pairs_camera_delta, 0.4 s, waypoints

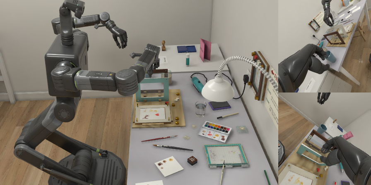R 63 -107 1900, 5 82 56, 2 -56 83, 17, tips 15 31 124, 24 63 125, 6 62 125, -10 40 66, -21 39 60. L -117 -307 2215, 27 91 33, -68 -6 73, 22, tips 15 -28 124, 24 -65 125, 6 -65 125, -10 -41 66, -21 -39 60. Base. Camera 1117, -5 -85 -53

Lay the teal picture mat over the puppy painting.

R: position x=+2 y=+31 z=+20 rotation rx=+0.1 ry=+0.2 rz=+0.1 grip=-4 thumb thumb_x=+0 thumb_y=+3 thumb_z=-1 index index_x=+0 index_y=-2 index_z=+0 middle middle_x=+0 middle_y=-1 middle_z=+0 ring ring_x=+0 ring_y=+0 ring_z=+0 little little_x=+0 little_y=+0 little_z=-1 | L: position x=+0 y=+0 z=+0 rotation rx=+0.1 ry=-0.2 rz=+0.3 grip=+1 thumb thumb_x=+0 thumb_y=+0 thumb_z=+0 index index_x=+0 index_y=+0 index_z=+0 middle middle_x=+0 middle_y=+0 middle_z=+0 ring ring_x=+0 ring_y=+1 ring_z=+0 little little_x=-1 little_y=+0 little_z=+0 | base forward=+0 left=+0 turn_left=+0.0
